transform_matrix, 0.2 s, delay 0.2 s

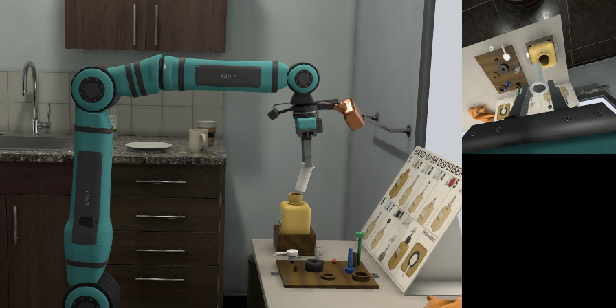R 584 -267 255, 9 -5 -99, 43 90 -1, 36. Camera -359 -1790 549, 42 89 -16, 91 -42 3
matrix: -0.897 0.433 0.087 0.584 0.430 0.901 -0.051 -0.267 -0.101 -0.008 -0.995 0.255; gripper: 0.036

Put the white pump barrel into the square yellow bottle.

matrix: -0.905 0.417 0.082 0.585 0.415 0.909 -0.037 -0.241 -0.090 0.001 -0.996 0.251; gripper: 0.033
